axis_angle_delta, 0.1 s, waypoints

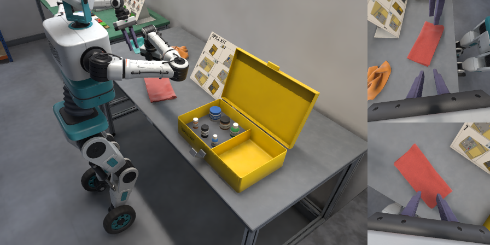R 398 -30 128, 12 8 -99, 40 -92 -3, 51. L 408 245 171, 8 -42 -91, -98 -18 0, 31. Base. Camera -256 -1285 994, 42 63 -65, 83 -56 -1

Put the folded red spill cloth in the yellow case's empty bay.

right position: 1.5 1.7 -1.7; rotation: -0.04 0.17 -0.99 12.4; gripper: 5.5
left position: 0.0 0.0 0.0; rotation: 0.18 -0.86 -0.47 0.7
base: 0.0 0.0 0.0
